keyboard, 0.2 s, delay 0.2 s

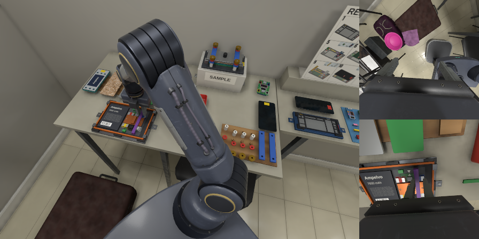R -167 622 466, 0 100 0, 97 0 -24, 20. L -506 310 -65, 0 100 0, 81 0 59, 110. Base. Head -36 56. Camera 674, 0 83 56, 100 0 0

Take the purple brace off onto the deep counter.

R> a1
